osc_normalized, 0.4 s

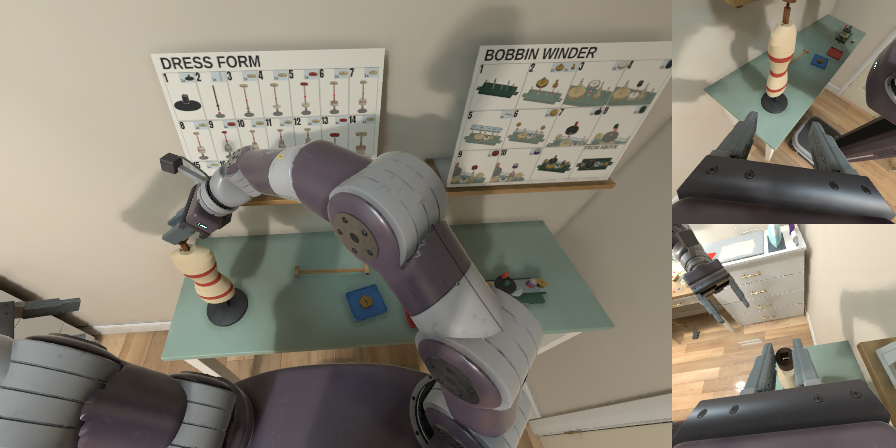R 374 295 360, -3 79 -61, 100 3 0, 26. L 232 471 276, 42 -67 -61, -85 -53 0, 71. Base. Camera 17 0 801, 63 -3 -77, -4 -100 0

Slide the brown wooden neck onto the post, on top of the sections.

[-0.009, 0.010, -0.044, 0.000, 0.000, 0.000, 0.53, 0.000, 0.000, 0.000, 0.000, 0.000, 0.000, -0.52, 0.000, 0.000, 0.000]
